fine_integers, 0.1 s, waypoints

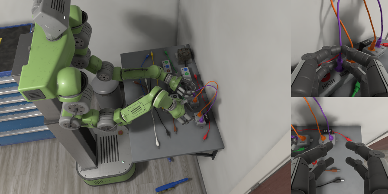R 566 -239 194, 61 0 -79, 2 -100 1, 24, tips 18 -20 147, 18 20 147, -18 20 147, -18 -20 147. L 658 -20 68, 79 -57 -21, -59 -81 0, 0, tips 18 7 144, 18 -4 142, -18 -10 145, -18 12 146. Base. Camera 330 -813 1246, 3 56 -82, 99 -14 -6
56629,-23854,19437,29742,279,10055,2364,1833,-1976,14680,1842,1988,14713,-1842,2044,14669,-1842,-1990,14674,65836,-2041,6821,20724,-6693,16794,0,1841,672,14354,1842,-360,14243,-1842,-1049,14549,-1842,1157,14560,0,0,0

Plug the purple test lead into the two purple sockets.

58378,-24382,18904,29960,1763,8971,2370,1833,-1999,14687,1842,1998,14709,-1842,2055,14664,-1842,-1934,14691,65835,-1976,6866,20730,-6799,16729,0,1841,872,14354,1842,-560,14243,-1842,-448,14249,-1842,457,14260,46,26,0
